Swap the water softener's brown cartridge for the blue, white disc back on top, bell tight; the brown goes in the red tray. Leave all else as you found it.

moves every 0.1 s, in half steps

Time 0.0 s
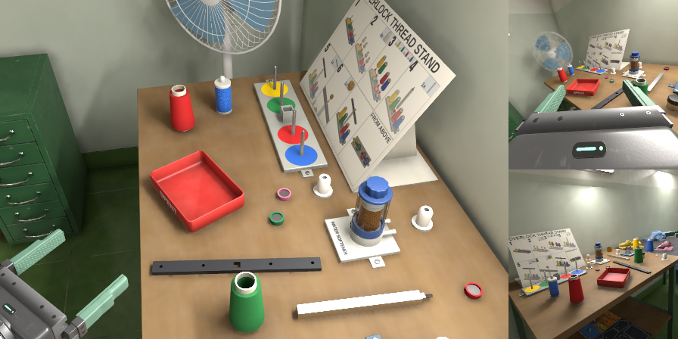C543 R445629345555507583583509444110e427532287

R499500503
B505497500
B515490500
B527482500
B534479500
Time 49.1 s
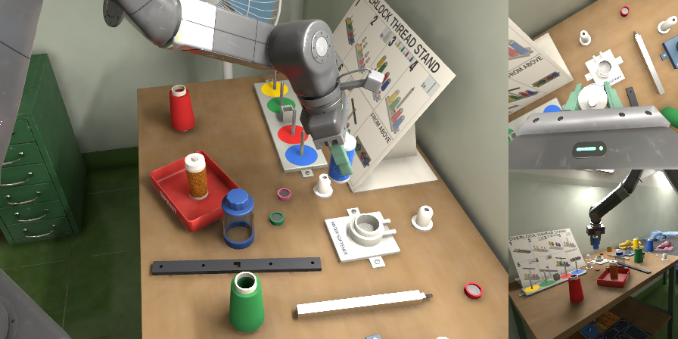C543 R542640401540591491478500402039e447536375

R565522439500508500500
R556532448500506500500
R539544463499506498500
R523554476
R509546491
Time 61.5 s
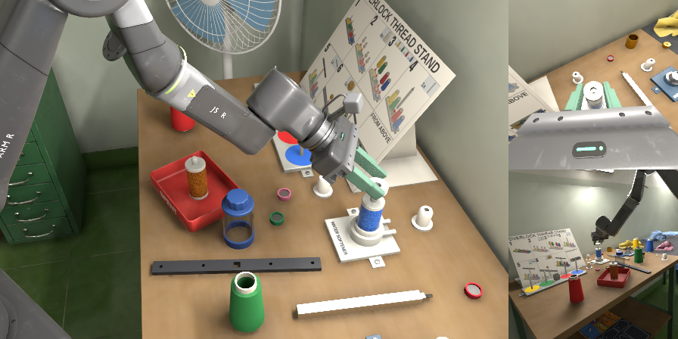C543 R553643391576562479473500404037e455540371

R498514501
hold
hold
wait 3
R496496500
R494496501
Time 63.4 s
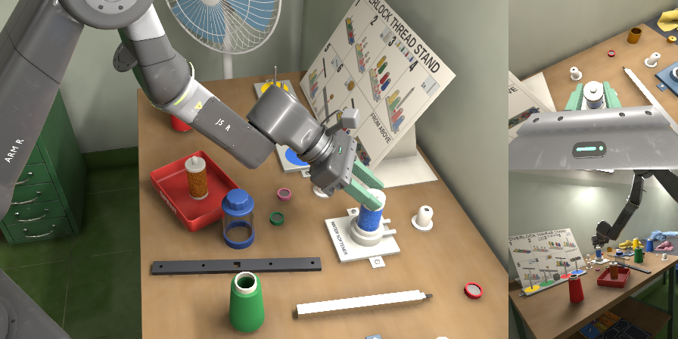C543 R553649391576561479473500404037e458544373

hold
hold
hold
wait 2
R491486500500500500524
R485472502
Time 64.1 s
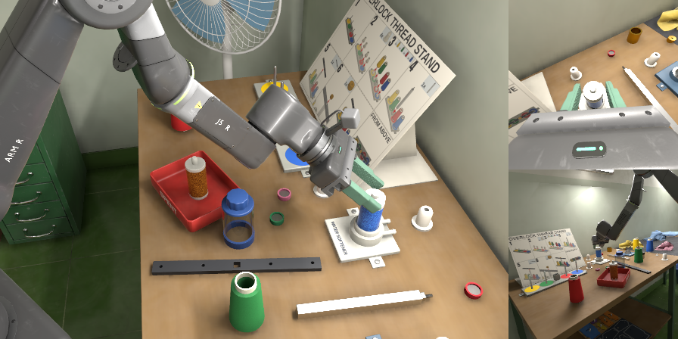C543 R552648391576562479473500404047e458543372

R475458505501500502500
R463456504500500504500
R446464502504500516500
R431478499508502527500
R427486500509502532500
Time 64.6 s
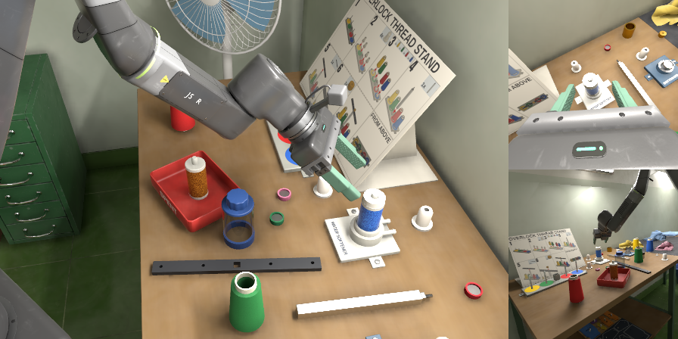C543 R541639392568571481473501404071e446533371

R426492498508500535500
R424496499509500536500
R424496499510500535500
R424496499510500535500
R423494497509500536500
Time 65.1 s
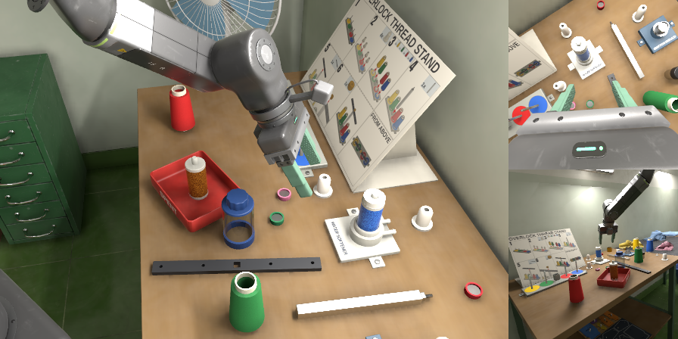C543 R523638392545589488473501404071e434525367

R424494499509500536500
R424494499509502536500
R421496498509500536500
R424496499508500535500
R428502499508500530500
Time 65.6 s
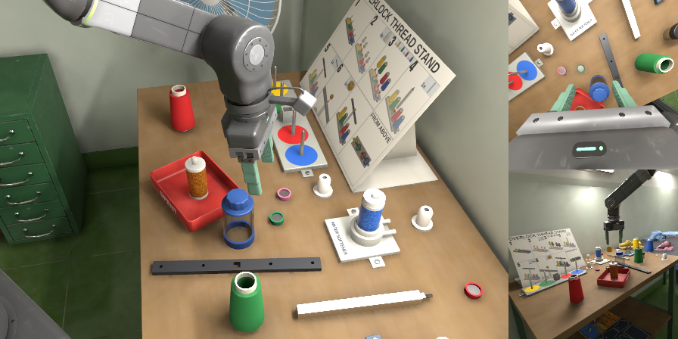C543 R500637392511599497473500404071e428521363

R436512496505500522500
R460520495502500512500
R485522497
R497516499
hold
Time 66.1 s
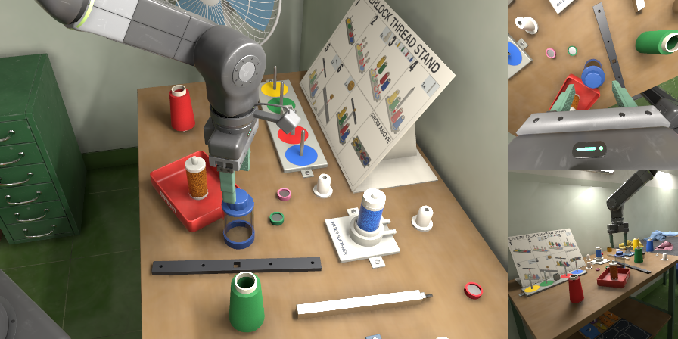C543 R491641392500600500473500404071e428521363

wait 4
R499500498
hold
R499498498
R499498498
hold
R497500499
R497508499
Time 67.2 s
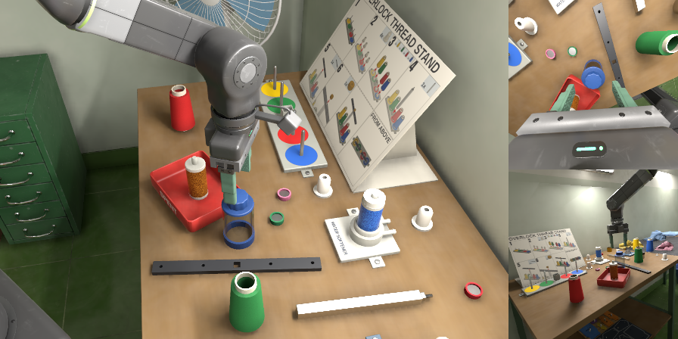C543 R492642392500600500473500404071e429521363

R497520499500500500483
R497534499
R497542499501502502500
R497536499
R497524499500500500500
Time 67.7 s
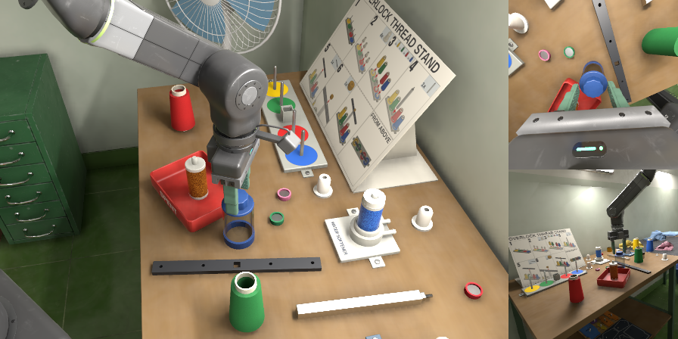C543 R491651392499600500472500404054e433524366

R497510499
hold
R499498498
R499498498500500500472
hold
hold
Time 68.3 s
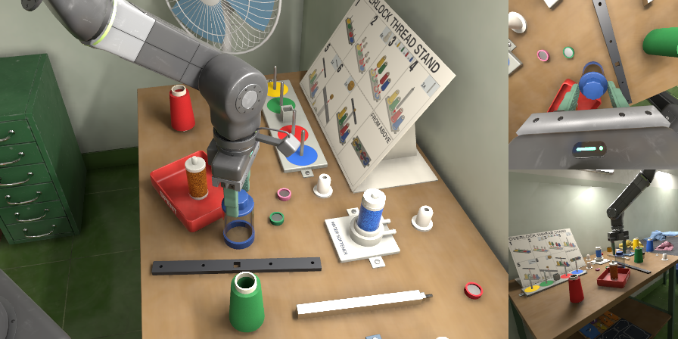C543 R492652392499600500473500404054e434525367

hold
hold
hold
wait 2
R497484499
R497466499
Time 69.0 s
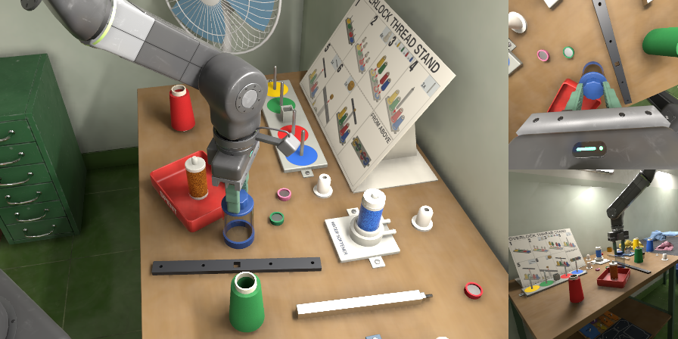C543 R491651392499600500473500404036e433524367

R502450499
R511442499500498500500
R538438499500492500500
R566440500500484500500
R584446499500478500500
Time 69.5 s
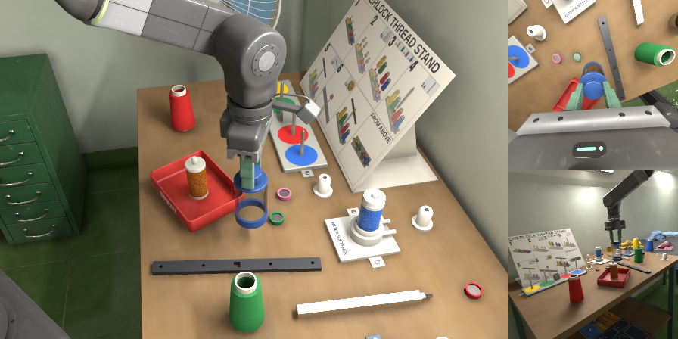C543 R500636392499600500479500402036e432522362

R591448500500476500500
R596450499502476499500
R596450499501474497500
R593452499499474498500
R594452500500476500500
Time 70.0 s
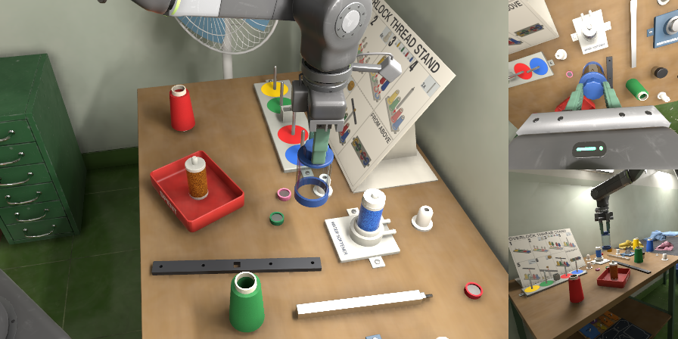C543 R526622392499600500503500400036e445529364

R597456501500476500500
R594466500501476497500
R580488499501482497500
R559508499500488500500
R532524500500494500500
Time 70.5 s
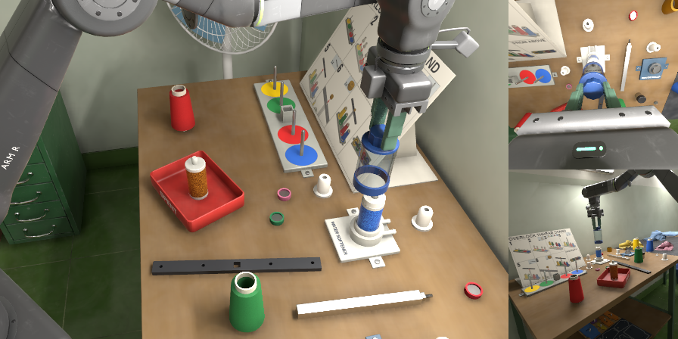C543 R550617392499600500521500402036e462544367

R507528501
R496516500
hold
R498498501
hold
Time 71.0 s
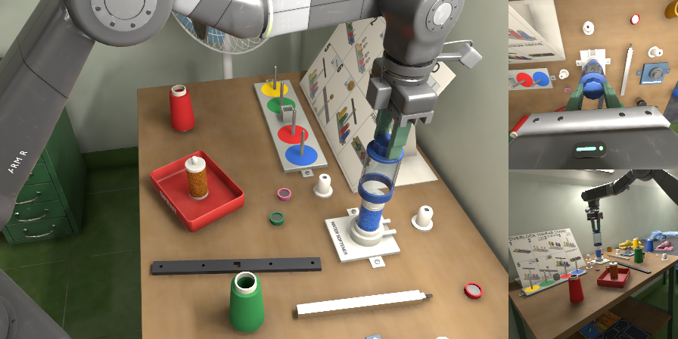C543 R551621392499600500522500402036e463546367

R497500499
R497510499
R497524499
R497542499
R497556499501500497500
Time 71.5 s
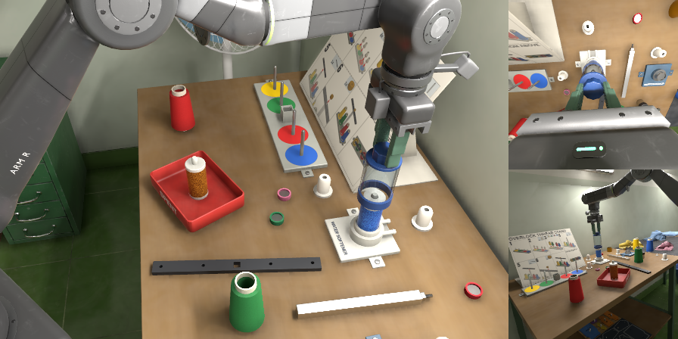C543 R551627392499600500522500402036e464547368

R497562499
R496558500
R497544502
R498526501
R497518499
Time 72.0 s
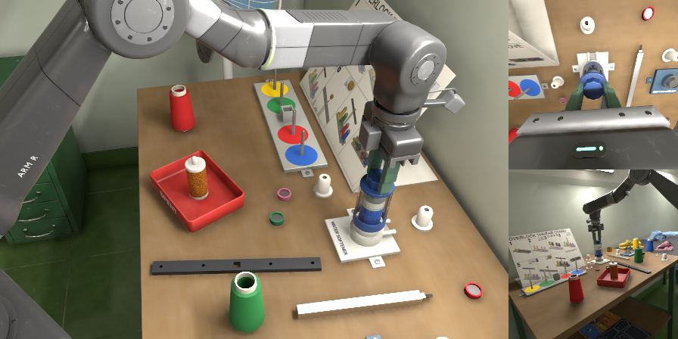C543 R551640392500600500522500402036e466550369

R497514499
R497508499500498500500
hold
hold
R497504499500546500500
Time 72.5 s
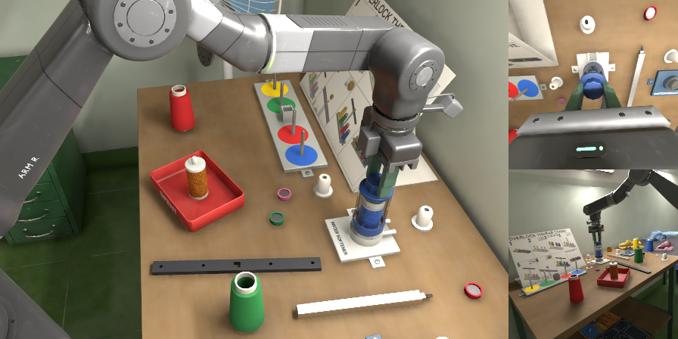C543 R551642392500600500523500403036e467551369

R497504499500594500500
R497504499500610500500
R497504499500610500500
R497504499500612500500
R498504501500612500500
